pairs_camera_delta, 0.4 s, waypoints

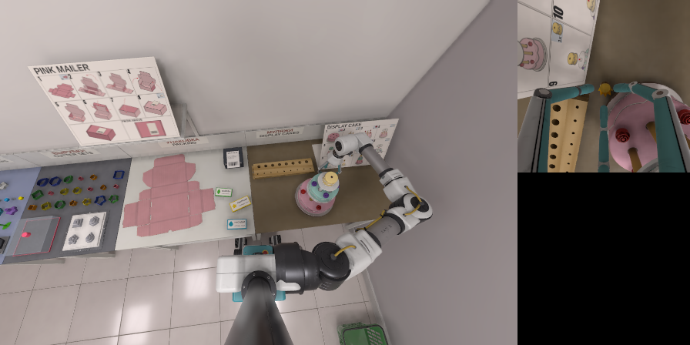R 400 -8 1133, 1 42 91, -19 89 -41, 41, tips 0 -27 199, 23 13 199, -23 14 199. Base. Camera 1108, -1 -42 -91

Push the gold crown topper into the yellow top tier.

position x=-1 y=+23 z=+41 rotation rx=+0.2 ry=+1.1 rz=+2.6 grip=+1 thumb thumb_x=+0 thumb_y=+0 thumb_z=+0 index index_x=+0 index_y=+0 index_z=+0 middle middle_x=+0 middle_y=+0 middle_z=+0 | base forward=+0 left=+0 turn_left=+0.0
